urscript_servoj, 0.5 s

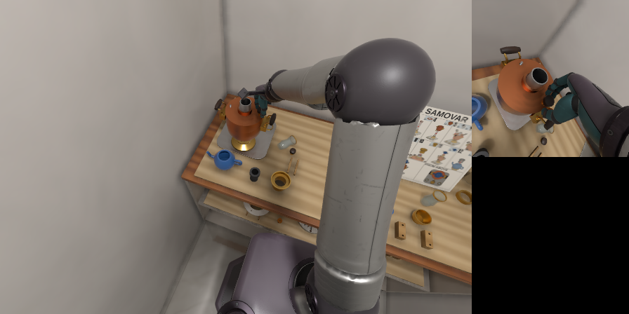R joints -29 35 -2 95 8 14 -9, 565 288 255, -1 -1 -100, 86 50 -1, 29, tips 15 24 125, 23 69 125, 6 69 125, -10 41 64, -22 40 57. Torso joints 748. Base. Camera 6 179 857, 48 18 -86, 35 -94 0
servoj([-0.5102, 0.6118, -0.0305, 1.6574, 0.1338, 0.2399, -0.1583])
rq_move(177)
set_thumb([0.015, 0.024, 0.125])
set_index([0.023, 0.069, 0.125])
set_middle([0.006, 0.069, 0.125])
set_ring([-0.010, 0.041, 0.064])
set_little([-0.022, 0.040, 0.057])
set_torso([0.748])
set_base([0.000, 0.000, 0.0000])

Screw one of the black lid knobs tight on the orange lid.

servoj([-0.2775, 0.6325, 0.2146, 1.6300, 0.2676, 0.2810, -0.5726])
rq_move(176)
set_index([0.023, 0.068, 0.126])
set_ring([-0.010, 0.041, 0.066])
set_little([-0.021, 0.039, 0.060])
set_base([0.000, 0.000, 0.0001])
